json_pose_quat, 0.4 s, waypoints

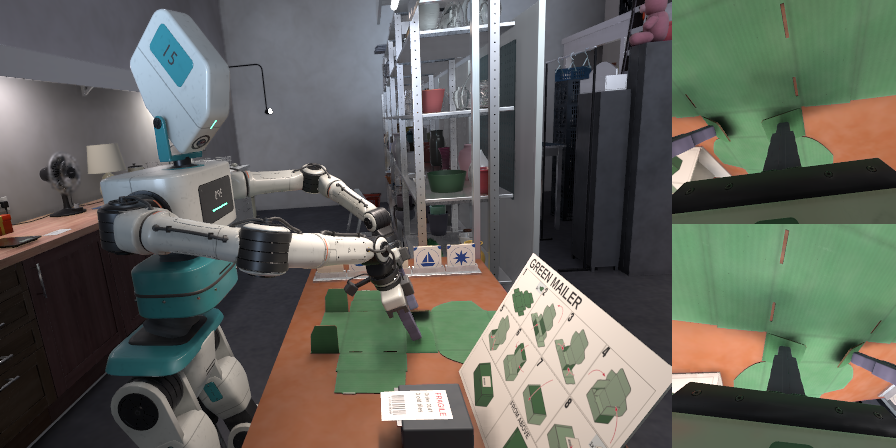R 606 -39 35, 34 23 -91, -5 97 22, 0. L 614 130 36, 33 -24 -91, 10 97 -22, 0. Base. Camera 550 -1011 552, -11 97 -23, 99 10 -8
{"right": {"position": [0.606, -0.039, 0.035], "rotation": [0.176, -0.007, 0.978, 0.116], "gripper": 0.000}, "left": {"position": [0.614, 0.130, 0.036], "rotation": [0.175, 0.032, 0.977, -0.119], "gripper": 0.000}, "base": [0.000, 0.000, 0.000]}

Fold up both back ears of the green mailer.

{"right": {"position": [0.577, -0.097, 0.053], "rotation": [0.123, -0.031, 0.986, 0.108]}, "left": {"position": [0.586, 0.189, 0.053], "rotation": [0.122, 0.058, 0.984, -0.112]}}
